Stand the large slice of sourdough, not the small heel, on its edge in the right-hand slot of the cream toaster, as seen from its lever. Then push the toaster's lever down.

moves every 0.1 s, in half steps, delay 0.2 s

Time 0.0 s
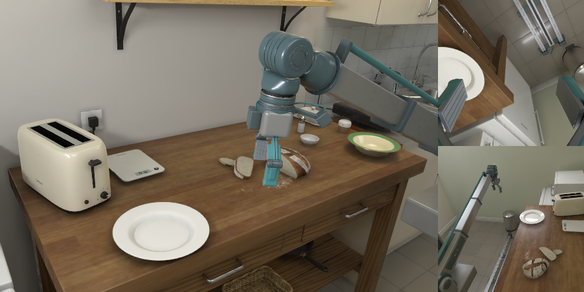C523 R525585419495600500507500400096e548538430

hold
R500500506500502500500
R501502515500504500500
R503506533498508499500
R505508551496512500500
R506514575496520500500
R509518597494524500500
R509522621492530499500
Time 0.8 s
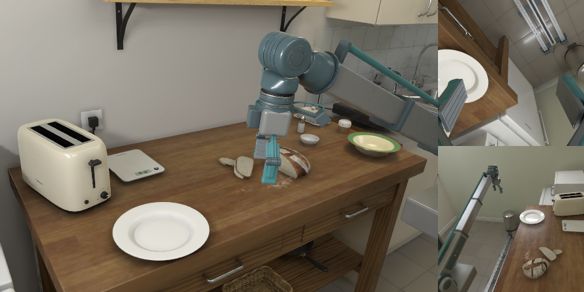C523 R525586423495600499503499400096e548539434

R510526640492536499500
R512528652490538498500
R515530657491540497500
R514532659491540497500
R514534659491542497500
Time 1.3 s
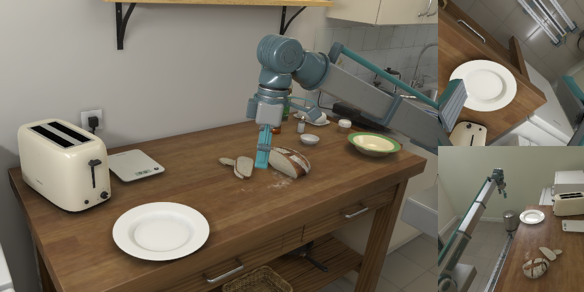C523 R527590446495600495483494402096e551543458

R514536659491542497500
R514536659491542497500
R513536661491540497500
R514538659491540495500
R514540659491540495500
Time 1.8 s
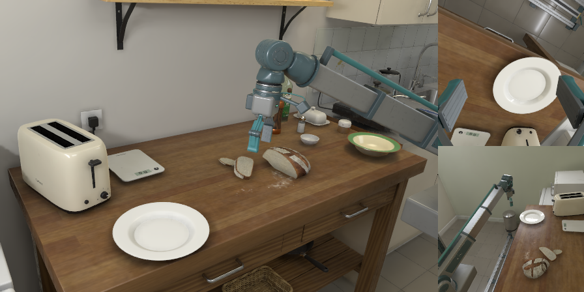C523 R530597477495599489456488411096e555550489

R512540658491542495500
R512542658491542495500
R512544658492540493500
R513546656492540493500
R513548656490540492500
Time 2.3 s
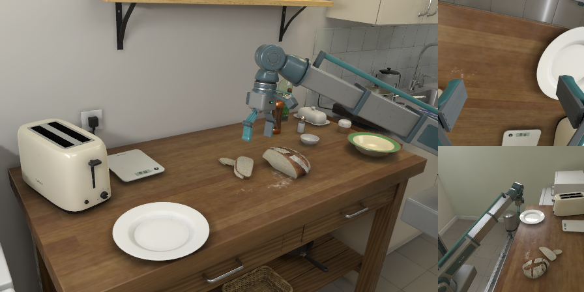C523 R533604509494599484433484428096e559557519

R513550654490540492500
R513552654490540492500
R513556654491540490500
R513556654493540491500
R513558654493540491500
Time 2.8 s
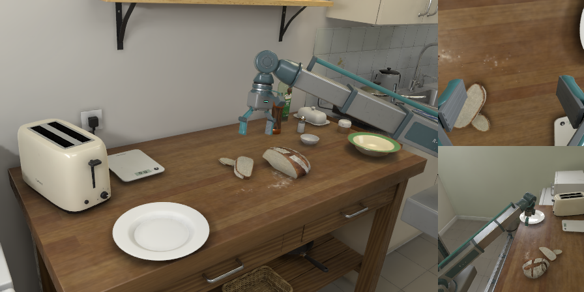C523 R535614539495598479415484450096e562567549

R512562652491540490500
R513564650491540490500
R514568648491540490500
R512570645492540488500
R512574645492540488500
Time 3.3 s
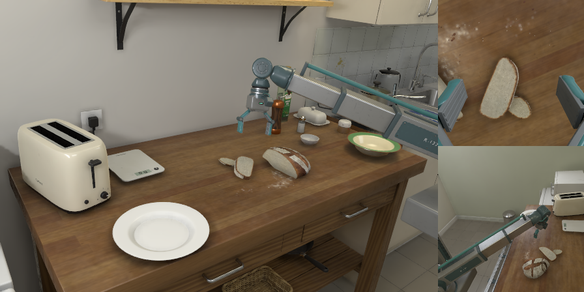C523 R538626569494596474404488476096e564577578

R511572638492538488500
R511570628492534488500
R509562610493530491500
R509556591495526492500
R506544570496520494500
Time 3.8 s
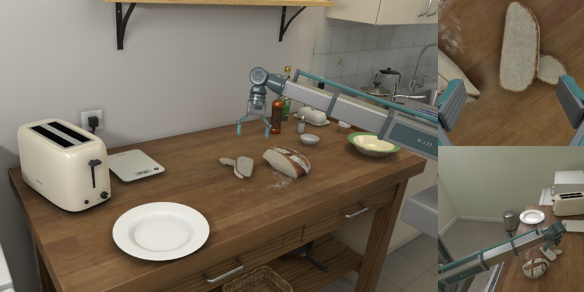C523 R541640597494595469400495503096e566590605

R505532551498514495500
R503520531
hold
hold
hold
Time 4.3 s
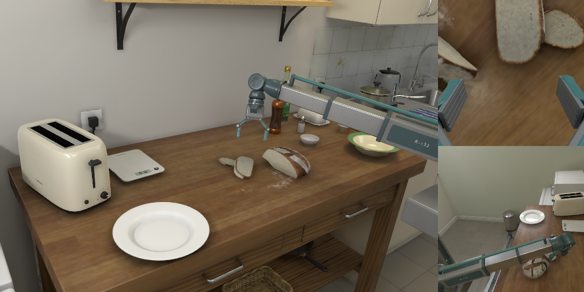C523 R542648611494594466401499516096e567598618

hold
R497504490
R493510478500502500500
R486522457
R483534436
R478542420
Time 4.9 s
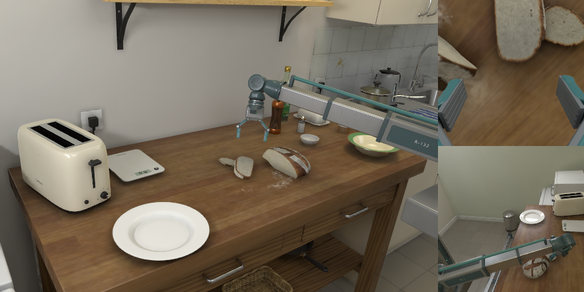C523 R542649611494594467401500517096e567599618

R476548408
R474550407
R474552407
R478552420
R482550434500500500462
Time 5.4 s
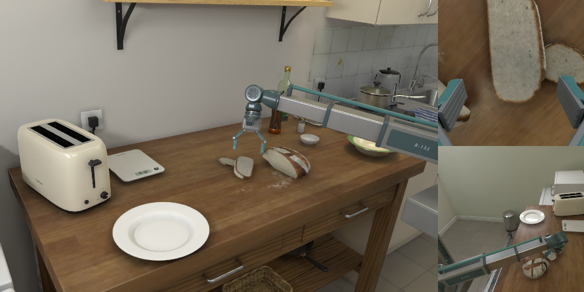C523 R538657596494594467402500518096e564606604

R488544453
R494538470
R497524484
R498514493
hold
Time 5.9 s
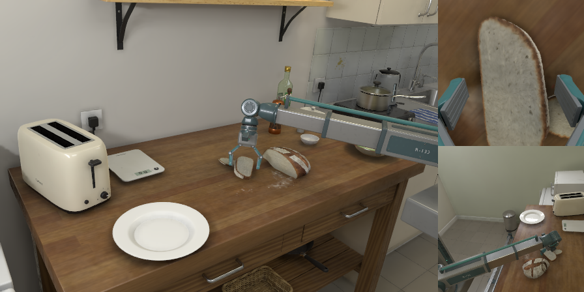C523 R534667584494594467402500518089e561614593

hold
hold
hold
R499508497
R503502497
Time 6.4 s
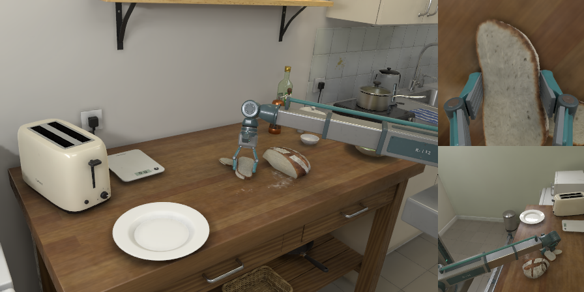C523 R535667583494594467402500518061e561615593

R515496493
R532492484498502499500
R549490465499504502500
R561490444499506502500
R566494414500510500500
R562496389500512500500
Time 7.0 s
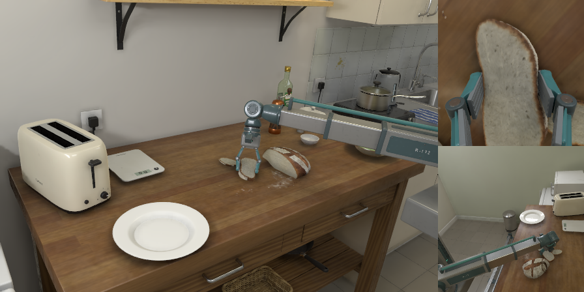C523 R538666581494594467402500518059e565614591

R555498369500514500500
R546498357500516500500
R538500350500516500500
R533500348498516499500
R527500346498516499500
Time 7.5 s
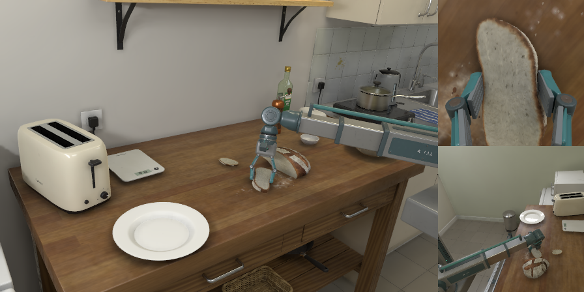C523 R550666559491594468404500526059e579613571

R523500346498516499500
R519500349500516500500
R519500356500514500500
R517502374500512500500
R515502397497508501500
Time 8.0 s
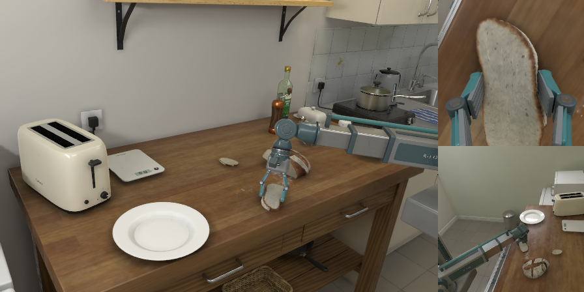C523 R555666529488594469407500537059e587613545

R512502428
R508502454
hold
hold
hold
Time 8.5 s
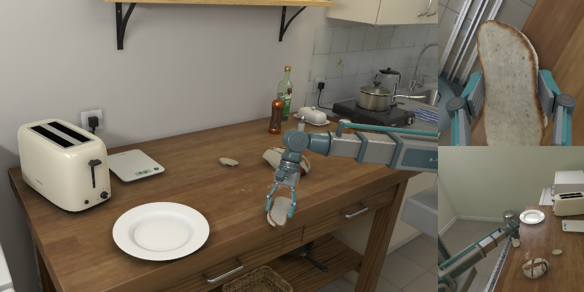C523 R557666510485594469409500542059e591614528

hold
hold
hold
R501500496
R504500495
R505500493
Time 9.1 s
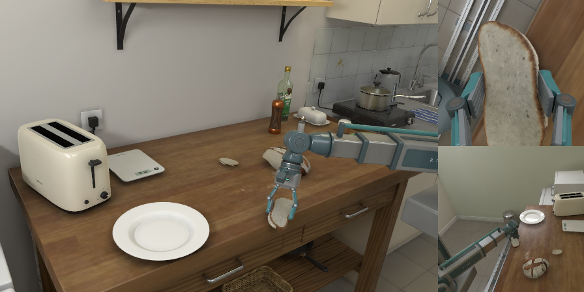C523 R558666508485594469409500542059e591614527

R505500493500500500525
hold
hold
hold
hold
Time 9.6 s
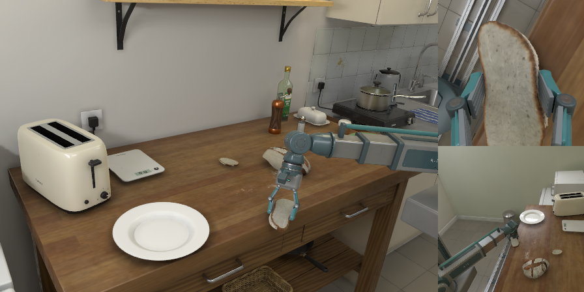C523 R558666507485594469409500542061e592614526

hold
R500498500
R500494500
R503486499502502501500
R503478497505502504500
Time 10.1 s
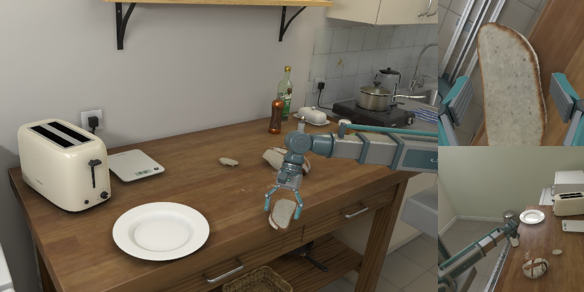C523 R558666507485594469409500542084e592614526

R506472496511504510500
R509468493520508522500
R514466490527512531500
R520472486537514544500
R525478484545518553500
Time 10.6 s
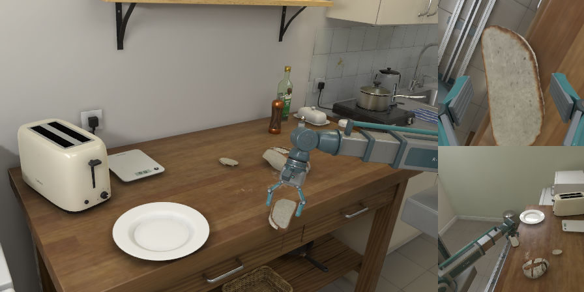C523 R559661506478594476411491544084e595610523

R526486482551520559500
R526492482552520562461
R524502481554520562500
R522510480554520562500
R520520480554520562500
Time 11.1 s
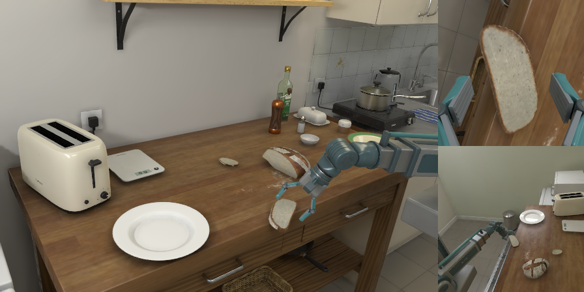C523 R564658503445583510428447545084e617612506

R518526481553518564500
R516532480553518564500
R514532480552518562500
R514528480548516556500
R511524481540514549500
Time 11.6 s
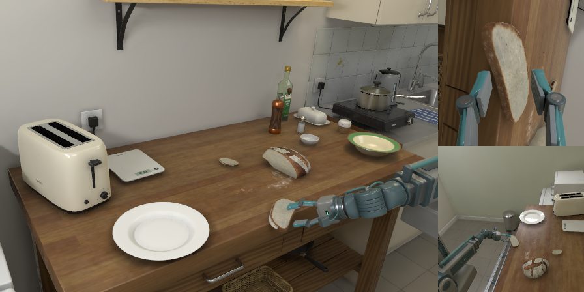C523 R568664500422544543463410525045e634632488

R509516486531510537500
R508512490522508527500
hold
hold
hold
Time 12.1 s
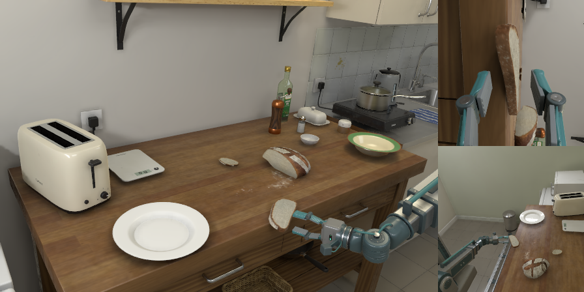C523 R570668497418509557492400504045e636654478

R500500500
hold
hold
hold
hold
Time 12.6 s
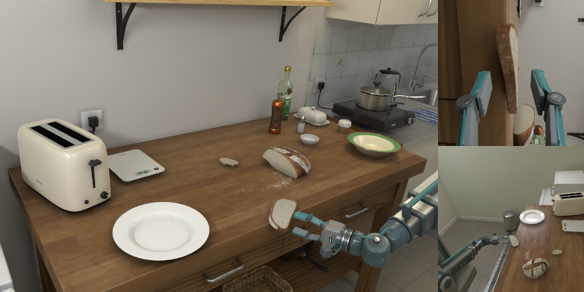C523 R570668497418507557493400503045e636656477

R492502504
R486502510
R472504519
R462504527500500500465
R462504527
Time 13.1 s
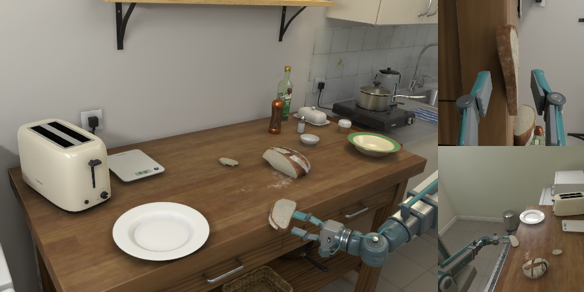C523 R569668498418507557493400503045e636656477

R469502521
hold
R492500505
hold
hold
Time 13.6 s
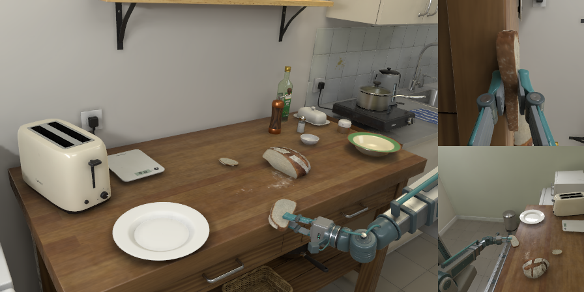C523 R563669502418507557493400503012e630657481

R499500502500500500497
R499498502
R499492502
R497482503496502500500
R495468507489506500500
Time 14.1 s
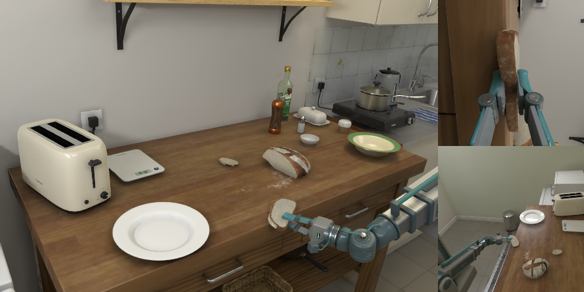C523 R563669502418507557493400503011e630657481

R493452512478514501500
R488436521467524503500
R483422530454532502500
R477412539443540505500
R472408547435544504500
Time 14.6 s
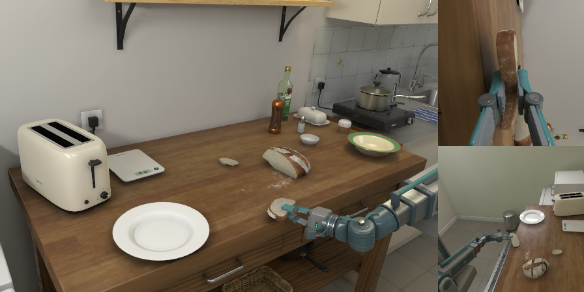C523 R561661504423514563495401516011e627649481

R465408555430546504500
R458408563428548503500
R452408572428548503500
R447408581428548503500
R441408589428548503500
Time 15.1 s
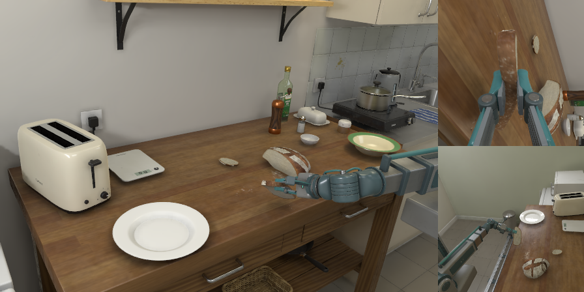C523 R555643515444543570509419557011e612622484

R434408597430548504500
R428408603432546505500
R423408610435544504500
R420408613439542503500
R418410619445538503500
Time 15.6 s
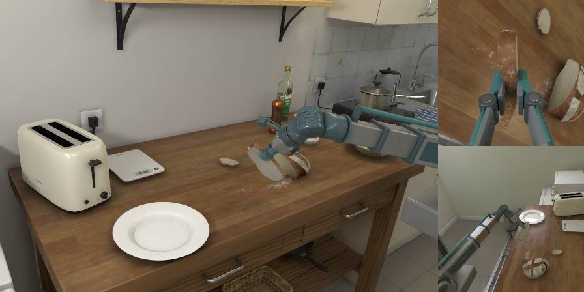C523 R543625533463574556534454582011e590592503

R417412621452534504500
R416414625456530503500
R414418624463526503500
R413420626470520502500
R413424626476516502500
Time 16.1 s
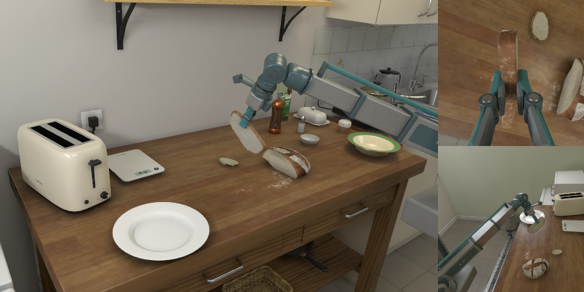C523 R526608557473590534555485582010e567567533

R417428621480512501500
R426438609487510501500
R440450589491508501500
R457462565
R471476543497502501500
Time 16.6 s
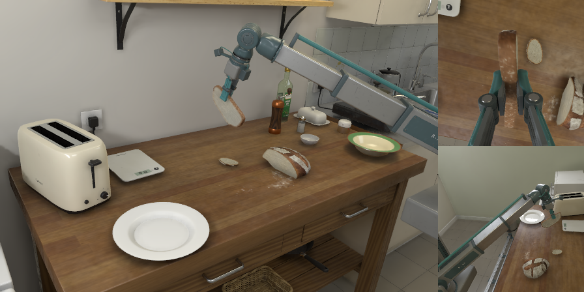C523 R510594580475594523563498577010e548550561

R485486524
hold
hold
hold
hold
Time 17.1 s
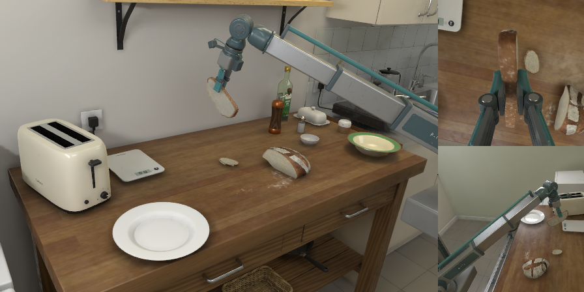C523 R505590587475595521564500576010e542545570

hold
B500504500
B500512500
B500522500
B500531500
B499540500
B499548500
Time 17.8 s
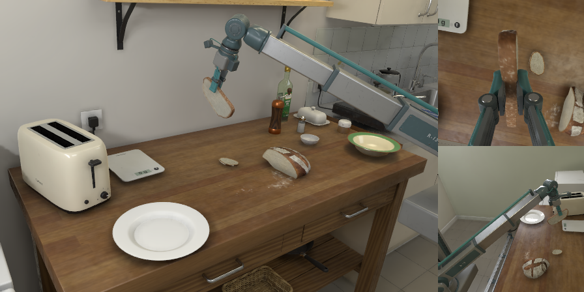C523 R500589584475594521564500576010e538545568

B500555501
B500561501
B500565500
B500567500
B499569500
